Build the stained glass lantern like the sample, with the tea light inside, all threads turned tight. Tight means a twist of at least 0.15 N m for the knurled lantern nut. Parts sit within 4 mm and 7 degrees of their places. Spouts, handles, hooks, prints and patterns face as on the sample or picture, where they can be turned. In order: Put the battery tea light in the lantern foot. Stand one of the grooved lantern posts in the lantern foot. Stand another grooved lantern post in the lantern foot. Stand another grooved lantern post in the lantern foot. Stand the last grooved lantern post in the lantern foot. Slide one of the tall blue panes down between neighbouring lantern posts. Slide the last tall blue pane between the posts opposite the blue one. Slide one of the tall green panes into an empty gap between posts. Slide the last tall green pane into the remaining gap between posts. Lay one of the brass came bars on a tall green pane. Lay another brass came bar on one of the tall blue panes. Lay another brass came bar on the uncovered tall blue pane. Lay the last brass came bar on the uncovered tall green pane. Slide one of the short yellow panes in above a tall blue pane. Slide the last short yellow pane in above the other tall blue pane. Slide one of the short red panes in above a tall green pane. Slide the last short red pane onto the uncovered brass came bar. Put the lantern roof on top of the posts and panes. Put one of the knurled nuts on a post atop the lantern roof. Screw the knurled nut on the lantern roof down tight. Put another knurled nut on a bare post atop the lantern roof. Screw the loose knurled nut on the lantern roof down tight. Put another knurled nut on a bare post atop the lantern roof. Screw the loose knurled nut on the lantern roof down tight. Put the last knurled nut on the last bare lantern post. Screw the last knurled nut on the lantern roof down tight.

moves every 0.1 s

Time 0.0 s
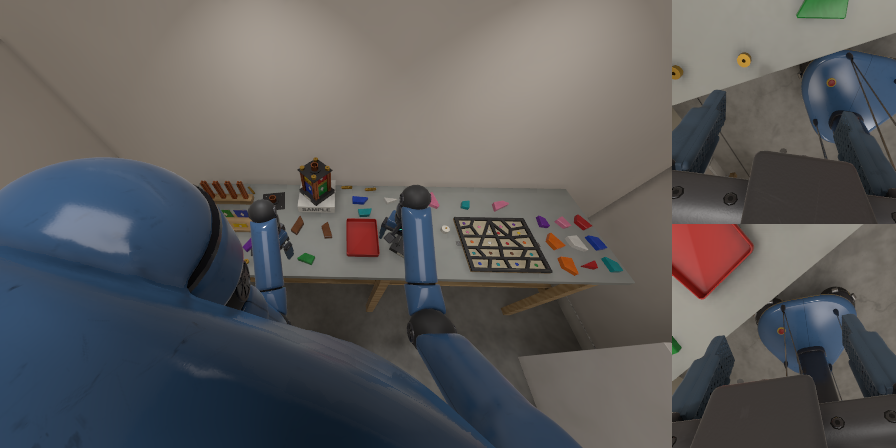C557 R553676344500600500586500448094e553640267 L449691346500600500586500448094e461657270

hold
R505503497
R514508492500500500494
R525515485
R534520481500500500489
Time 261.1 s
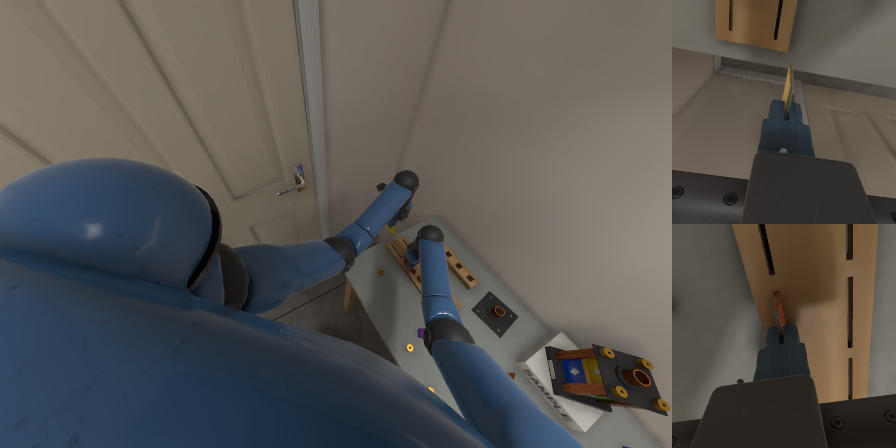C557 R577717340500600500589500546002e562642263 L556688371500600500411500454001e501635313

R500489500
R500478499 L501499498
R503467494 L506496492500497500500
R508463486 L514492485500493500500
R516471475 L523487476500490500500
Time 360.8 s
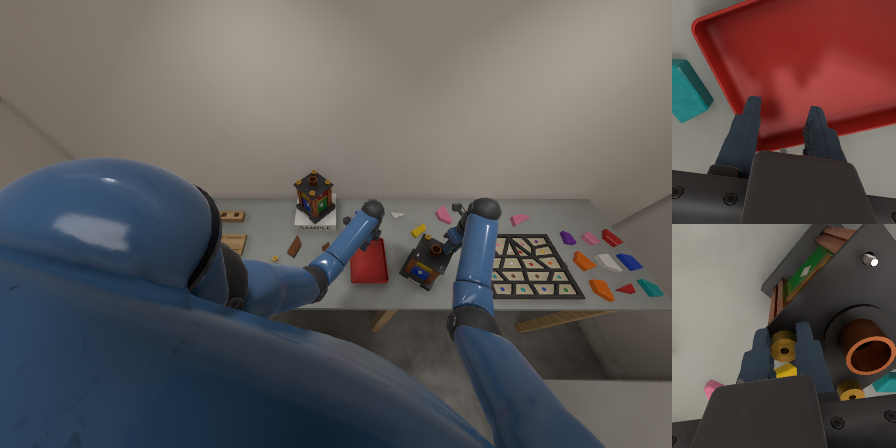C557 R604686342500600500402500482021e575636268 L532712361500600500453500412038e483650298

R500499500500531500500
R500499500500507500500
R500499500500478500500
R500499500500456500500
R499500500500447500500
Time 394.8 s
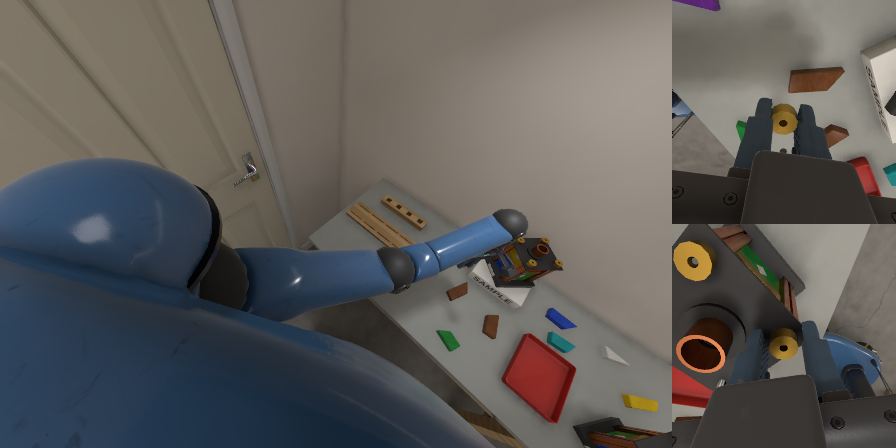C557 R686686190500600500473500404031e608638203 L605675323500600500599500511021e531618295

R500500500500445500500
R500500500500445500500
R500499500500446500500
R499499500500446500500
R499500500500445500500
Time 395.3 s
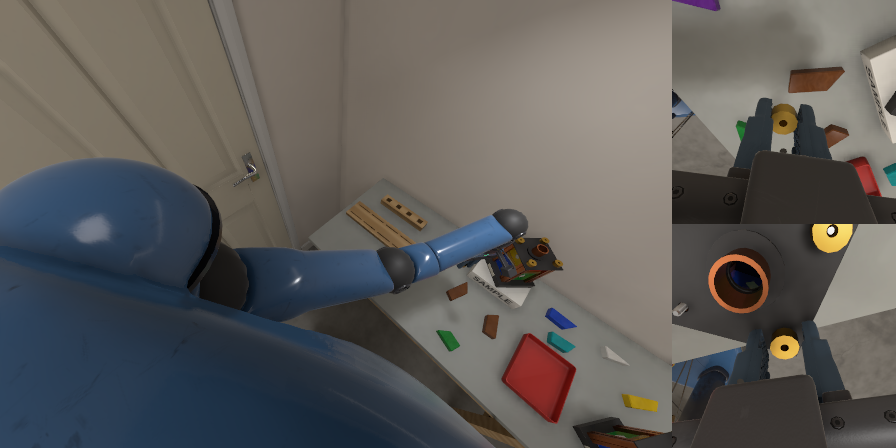C557 R686686190500600500570500428031e608638203 L605675323500600500599500511021e531618295

R500500499500445500500
R500500499500445500500
R500499500500445500500
R500500500500446500500
R500500500500446499500
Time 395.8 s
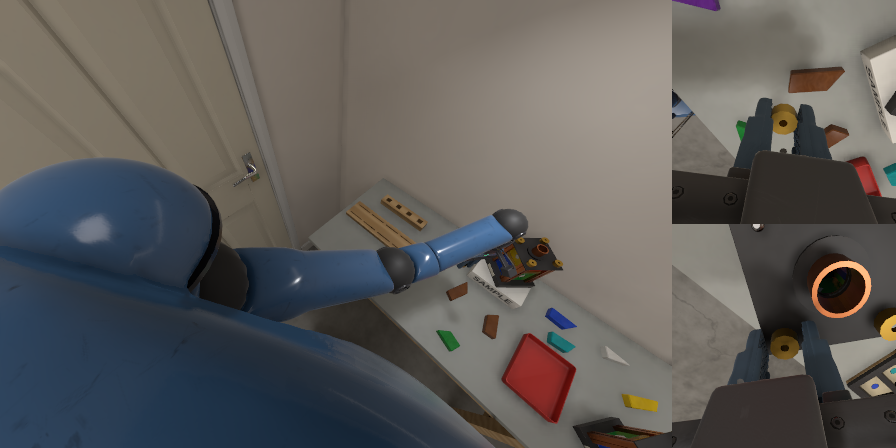C557 R687686189500600500597500525031e609638203 L605675323500600500599500511021e531618295

R499499500500445499500
R499499500500449500469
R500500500500466500500
R500500500500484500500
R500500500500494500500
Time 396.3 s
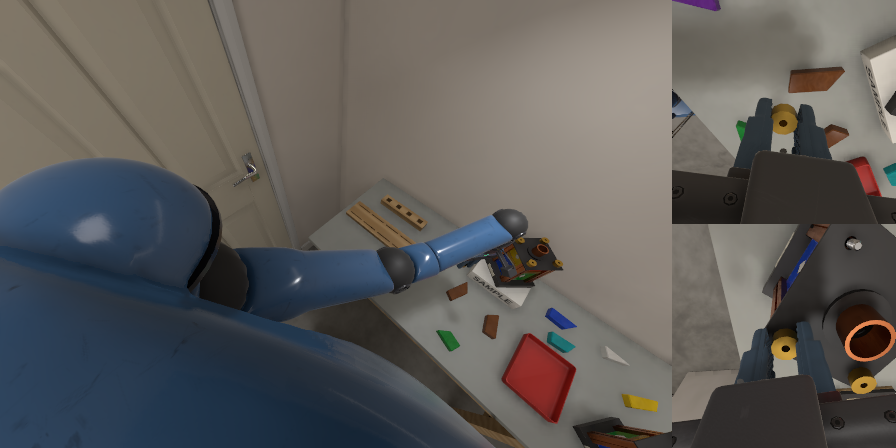C557 R687686190500600500562500578021e608638203 L605675323500600500599500511021e531618295

hold
hold
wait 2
R499500499500524500500
R499500499500547500500
R499500499500554500500
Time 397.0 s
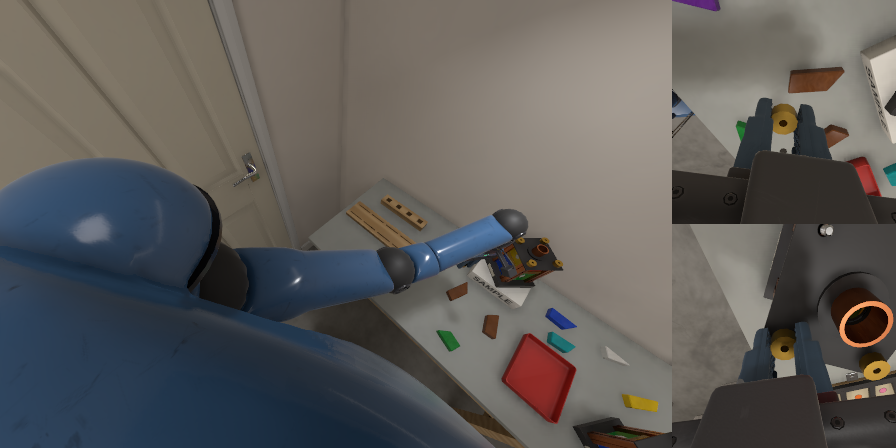C557 R686686189500600500585500552020e608638203 L605676323500600500599500511021e531618295

R499500500500555500500
R499500500500555500500
R499500499500554500500
R499500499500554500500
R499500499500555500500
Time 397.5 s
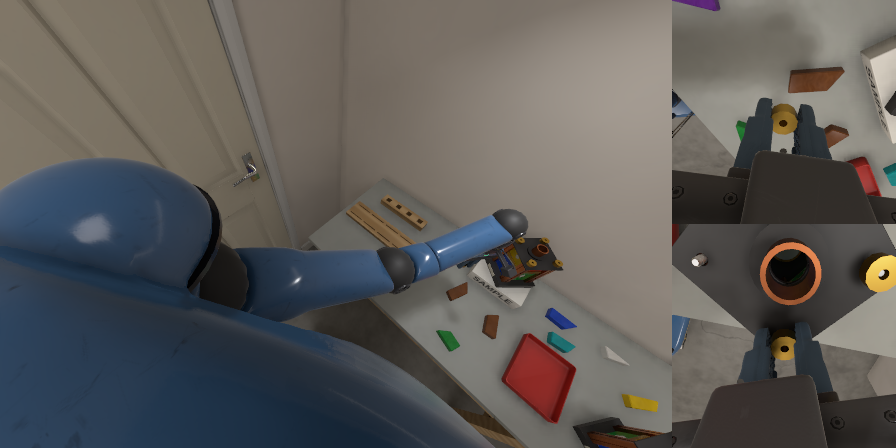C557 R686686190500600500588500453020e608638203 L605676323500600500599500511021e531618295

R499500499500555500500
R499500499500555500500
R499500499500555500500
R499500499500555500500
R499500499500555500500
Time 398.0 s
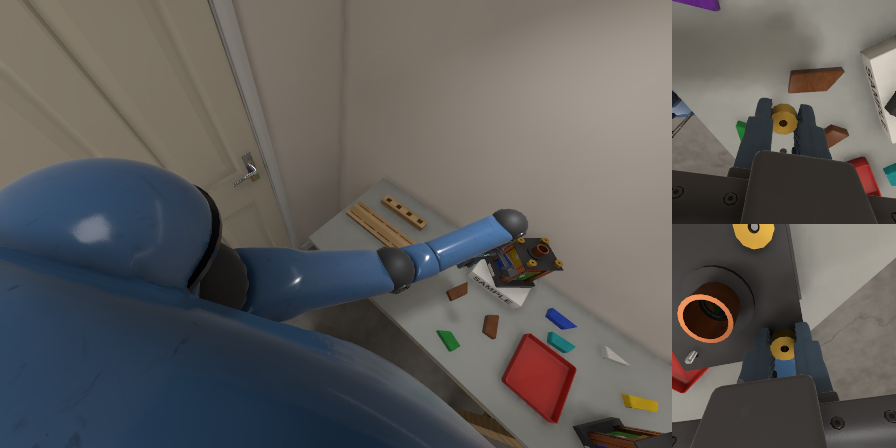C557 R686686189500600500503500400020e608638203 L605676323500600500599500511021e531618295

R499500499500554500500
R499500499500555500500
R499500499500555500500
R499500499500555500500
R499500499500555500500
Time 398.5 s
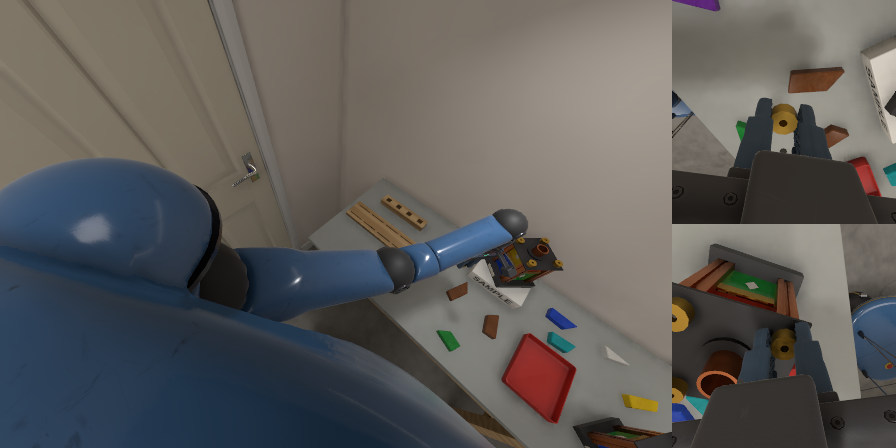C557 R686686190500600500415500447020e608638203 L605676323500600500599500511021e531618295

R499500499500555500500
R499500499500554500500
R499500499500554500500
R499500499500555500500
R499500499500555500500
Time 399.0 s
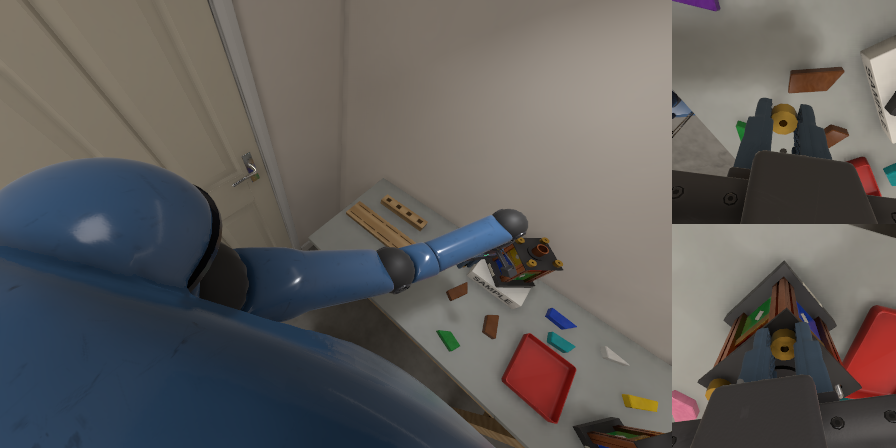C557 R686686190500600500412500547020e609638203 L605676323500600500599500511021e530618295

R499500499500555500500
R499500499500555500500
R499500499500551500511
R499500499500531500500
R499500499500507500500
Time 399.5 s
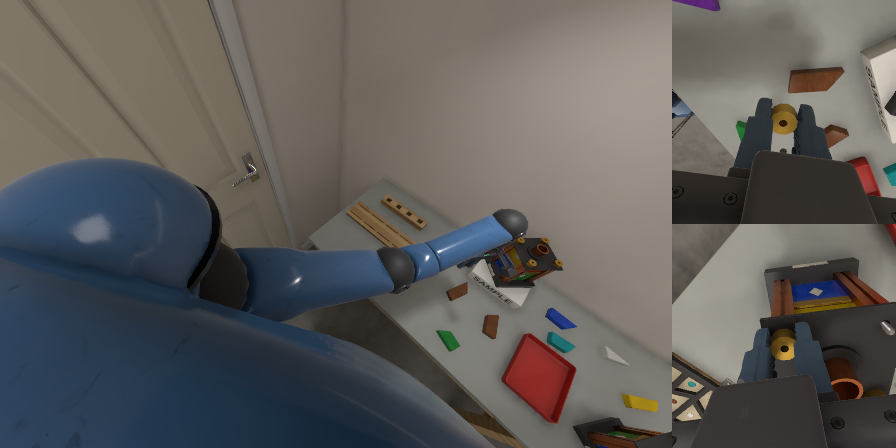C557 R687686190500600500481500598020e608638203 L605676323500600500599500511021e531618295

R499500499500478500500
R499500499500455500500
R500499500500447500500
R500499500500446500500
R500500500500445500500
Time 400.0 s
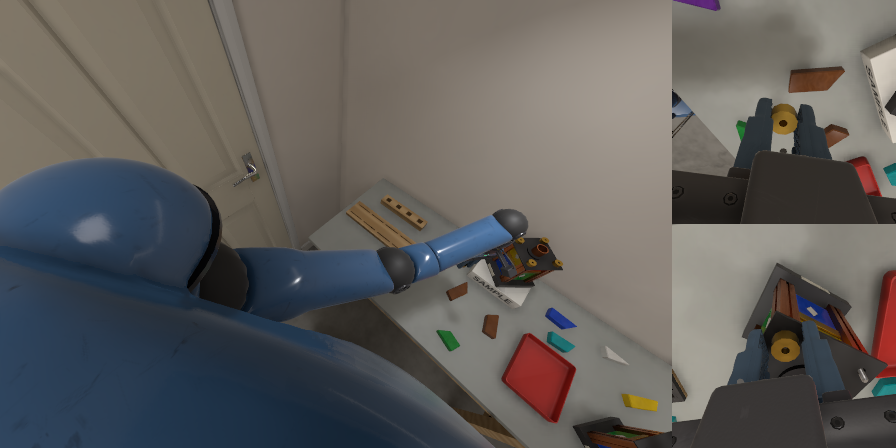C557 R686686190500600500419500559031e609638204 L605675323500600500599500511021e531618295

R500500500500445500500
R500500500500445500500
R500499500500445500500
R499499500500445500500
R499499500500446500500
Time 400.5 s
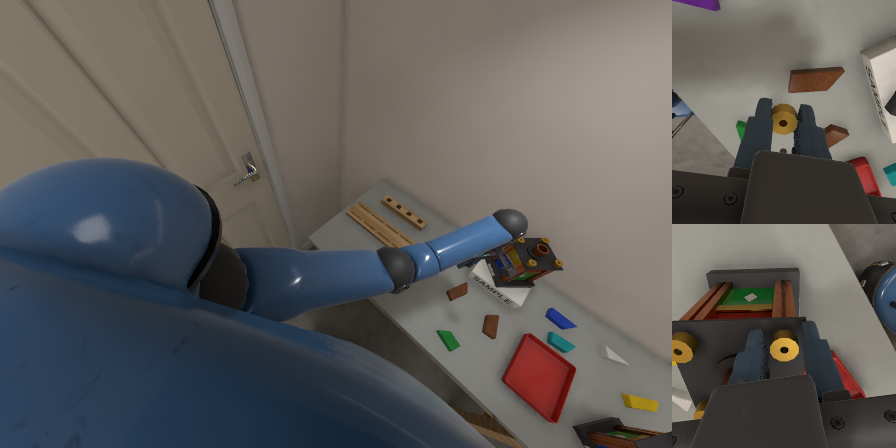C557 R686686189500600500409500459031e608638204 L605675323500600500599500511021e531618295

R500500500500446500500
R500500500500445500500
R500500500500445500500
R500499500500445500500
R499499500500445500500
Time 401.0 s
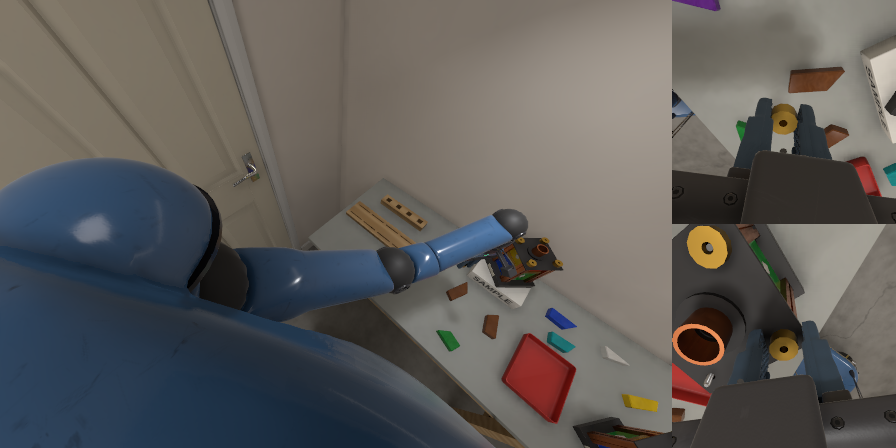C557 R686686190500600500489500401031e608638204 L605675323500600500599500511021e531618295

R499499500500446500500
R500500500500446501500
R500500500500445500500
R500500500500445500500
R500500500500446500500
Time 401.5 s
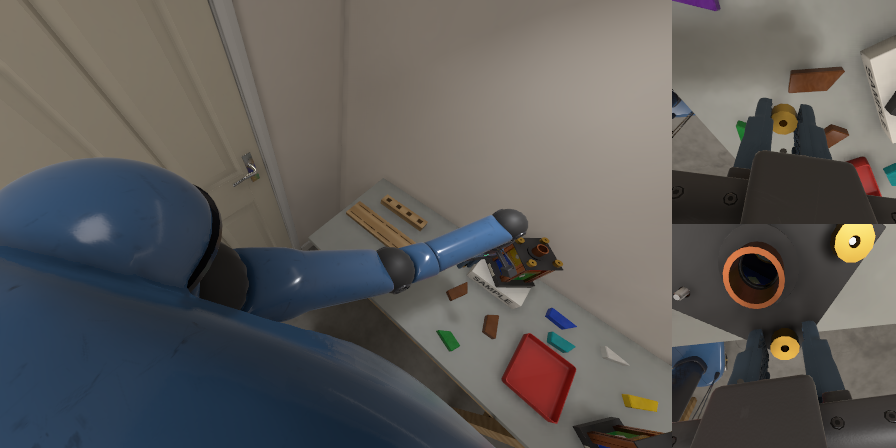C557 R686686190500600500581500441031e608638203 L605675323500600500599500511021e531618295

R500499500500445500500
R499499500500445500500
R499499500500446500500
R500500500500446500500
R500500500500445500500
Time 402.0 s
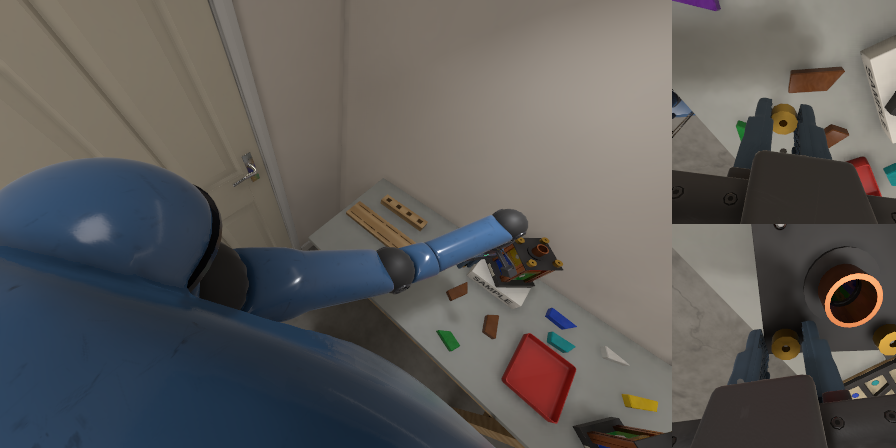C557 R686686190500600500592500540031e609638204 L605675323500600500599500511021e531618295

R500500500500448500469
R500500500500465500500
R500499500500484499500
hold
R499500499500499500500
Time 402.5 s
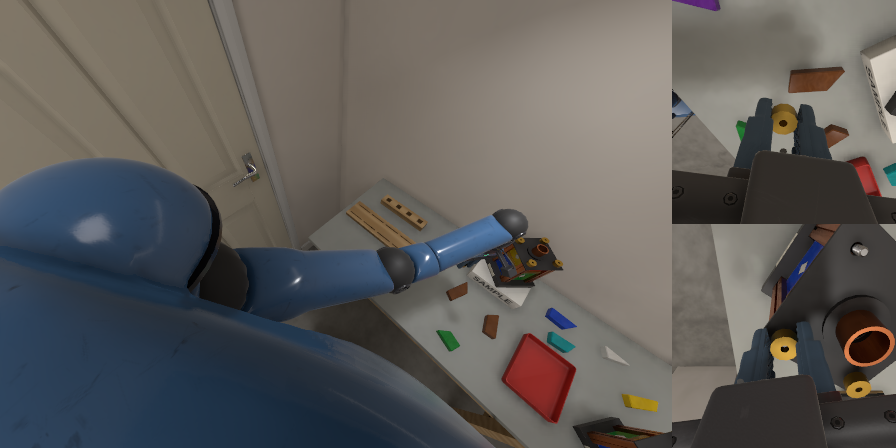C557 R687686190500600500558500582021e608638204 L605675323500600500599500511021e531618295

hold
hold
hold
hold
R499500500500523500500
R499500500500545500500
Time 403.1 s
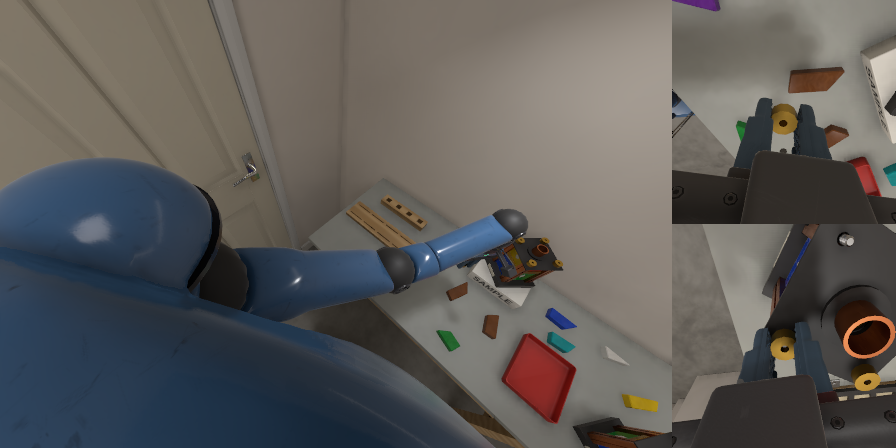C557 R686686190500600500575500566020e608638204 L605676323500600500599500511021e530618295

R499500499500552500500
R499500499500552500500
R499500499500553500500
R499500499500553500500
R499500499500552500500
